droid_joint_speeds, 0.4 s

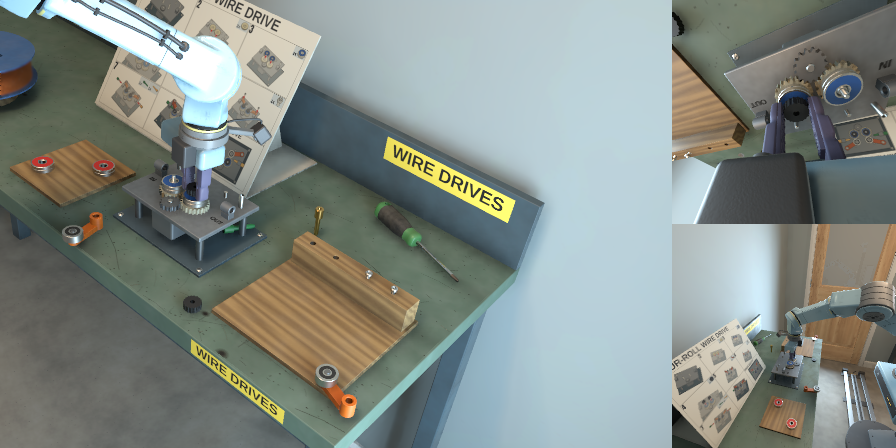R joints -34 57 -54 90 31 72 133, 624 30 91, -2 1 -100, 13 99 1, 24. Torso joints 520. Base. Camera -2 -619 707, 68 44 -59, 62 -77 14

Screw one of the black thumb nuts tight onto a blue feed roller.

[-0.14, 0.13, -0.28, 0.06, 0.19, 0.18, 0.86, 1.00, 0.000, 0.000, 0.000, 0.000]
